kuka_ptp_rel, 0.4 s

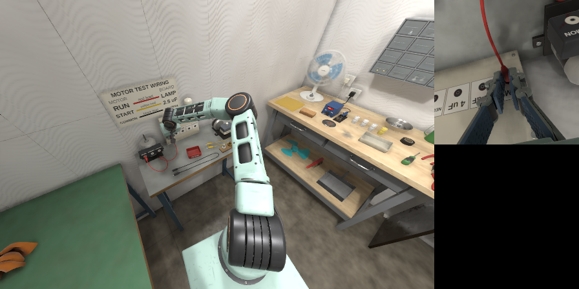R joints 31 73 65 85 -97 44 54, 742 89 88, 54 9 -84, -16 99 0, 10. Torso joints 399. Camera -9 101 717, 64 -29 -71, -42 -91 0

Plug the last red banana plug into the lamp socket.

PTP_REL {A1 0.00, A2 -0.08, A3 0.36, A4 0.24, A5 0.83, A6 1.30, A7 -0.56}
GRIP(0.3)
